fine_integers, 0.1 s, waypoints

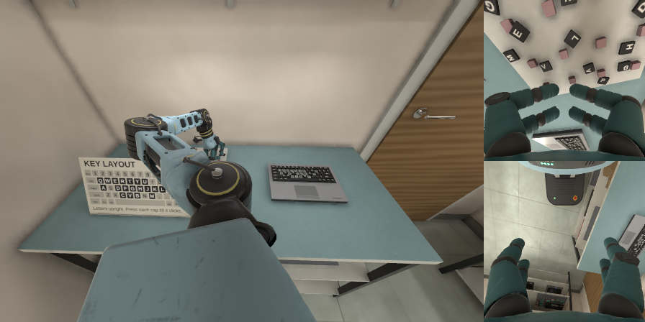R 285 -6 1236, 0 0 -100, 0 100 0, 112, tips 19 -66 131, 19 66 131, -19 66 131, -19 -66 131. L 85 698 840, 24 -14 -96, 53 85 0, 12, tips 19 14 109, 19 -14 109, -19 -14 109, -19 14 109. Base. Head 77 42. Camera 69 84 1375, 16 72 -68, 98 -22 0
28473,-596,123582,15,-31392,34,11170,1858,-6585,13116,1857,6569,13122,-1857,6568,13122,-1857,-6569,13122,8462,69804,84008,7891,27591,-1040,1169,1854,1378,10885,1857,-1411,10876,-1857,-1410,10876,-1857,1376,10911,0,0,0,13500,7404

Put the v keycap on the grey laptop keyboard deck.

28533,-626,123564,14,-31394,12,11170,1858,-6583,13116,1857,6567,13123,-1857,6567,13123,-1857,-6567,13123,6561,68181,85508,15721,24324,-2123,1177,1855,1359,10886,1857,-1419,10867,-1857,-1424,10877,-1857,1363,10889,36,38,-2,13333,7368
